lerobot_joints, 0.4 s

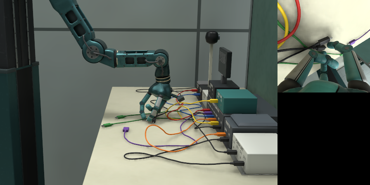R joints -13 24 68 7 -85 138, 468 55 14, -28 -41 -87, -49 -71 50, 30, tips 0 30 107, 17 10 152, -17 10 152. Torso joints 790. Base. Camera 907 -1414 480, -30 92 -23, 95 31 1
{"j1.pos": -13.3, "j2.pos": 23.5, "j3.pos": 68.5, "j4.pos": 6.7, "j5.pos": -84.6, "j6.pos": 137.8, "grip.pos": 20, "thumb_x.pos": 0.0, "thumb_y.pos": 29.8, "thumb_z.pos": 106.5, "index_x.pos": 17.0, "index_y.pos": 9.8, "index_z.pos": 152.1, "middle_x.pos": -17.3, "middle_y.pos": 10.0, "middle_z.pos": 152.1, "t1.pos": 789.6, "forward.pos": 0.0, "left.pos": 0.0, "turn_left.pos": 0.0}

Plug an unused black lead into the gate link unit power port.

{"j1.pos": -14.3, "j2.pos": 25.2, "j3.pos": 65.3, "j4.pos": 6.6, "j5.pos": -82.9, "j6.pos": 138.6, "grip.pos": 20, "thumb_x.pos": 0.0, "thumb_y.pos": 29.6, "thumb_z.pos": 105.7, "index_x.pos": 17.0, "index_y.pos": 9.6, "index_z.pos": 152.1, "middle_x.pos": -17.1, "middle_y.pos": 10.0, "middle_z.pos": 152.1, "t1.pos": 789.6, "forward.pos": 0.0, "left.pos": 0.0, "turn_left.pos": 0.0}
